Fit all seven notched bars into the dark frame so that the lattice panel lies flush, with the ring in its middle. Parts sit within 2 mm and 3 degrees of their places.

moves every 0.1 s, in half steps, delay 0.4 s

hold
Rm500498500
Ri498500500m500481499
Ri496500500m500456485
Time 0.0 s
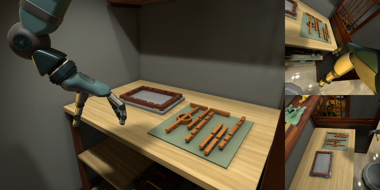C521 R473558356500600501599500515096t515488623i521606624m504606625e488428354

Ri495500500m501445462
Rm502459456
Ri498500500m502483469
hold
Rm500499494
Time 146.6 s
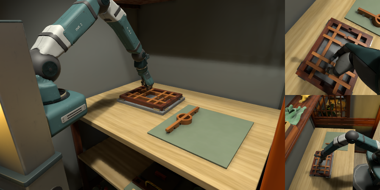C521 R504592524475571566566562458016t515525624i515569626m506544575e459477449

R533498407496478474500t501496500i500504500
R533498407494478473500t500495500i500504500
R531498407492480473500i500504500
R531500407491480471500t500495500i500504500
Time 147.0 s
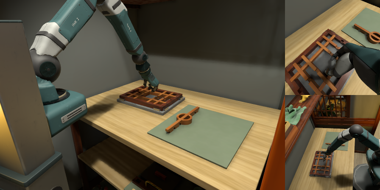C521 R511590504476575561585547475023t515520624i515574626m506544575e461468437

R531500407489482472500i500504500
R529502410488484472500t500495500i500504500
R530504412486484473500i500504500
R528504412483484472500t500495500i500505500
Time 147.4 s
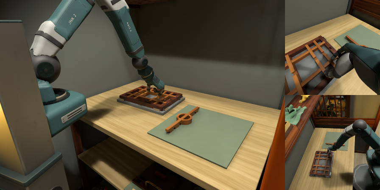C521 R517589487482582555594530486030t515516624i515578626m506544574e463465431

R527504415481486472500
R527504417479486473500t500495500i500504500
R526506419477488473500
R524506420478488475500t500495500i500504500
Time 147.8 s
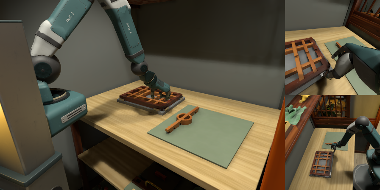C521 R524590465496590543600506498038t515510624i515584626m506544574e466463421

R523506424478490475500t500497500
R522508429476490476500t500496500i500505500
R522510433476490476500t500497500
R518510442476490476500t500496500i500504500
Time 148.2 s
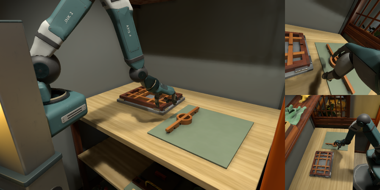C521 R530591448510595529599487508046t515505624i515588626m506544574e470463415

R511508459480492483500
R506506477488494489500
R503504489493496492500
hold
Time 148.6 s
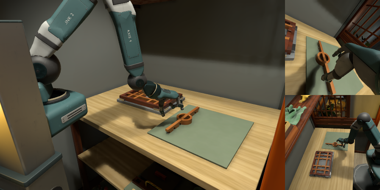C521 R535593434526596514594472520053t515501625i515593626m506544574e475466411

hold
hold
hold
R500524500
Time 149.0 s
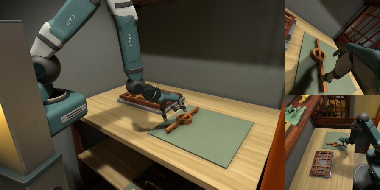C521 R536594430531594509591467525055t515499624i515595626m506544574e477467410

R500544500
R500544500
R502530499
R506516492499502498500
R516506485498504501500
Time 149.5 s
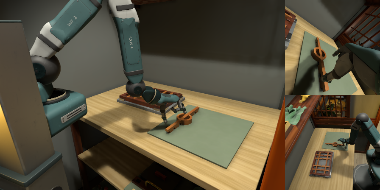C521 R536597430531595509591467525055t515499624i515595626m506544574e478469410

R528500475500506500500
R536498466500510500500
R539500463500510500500
R542500465500510500500
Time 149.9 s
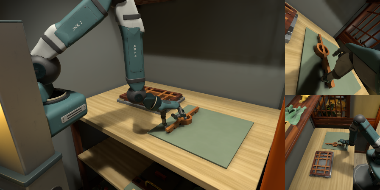C521 R537603429532594509591467524055t515499624i515595626m506544574e484475412

R544500466500508500500
R547498467500508500500
R548498473500508500500
R551500474500506500500
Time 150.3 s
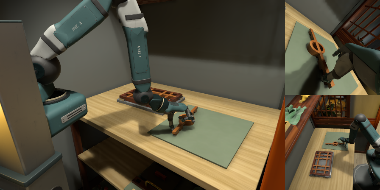C521 R545603423532595507593467518055t515499624i515595626m506544574e485476408

R552500478499506498500
R553500482
R552498486500504500500
R553498488
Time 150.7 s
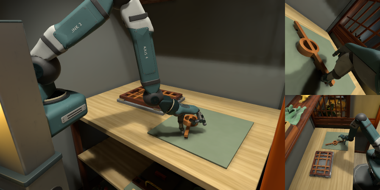C521 R556603416532595505594468512055t515499624i515595626m506544574e488478403

R554498492500502500500
R555500496
R554500500
R551498503
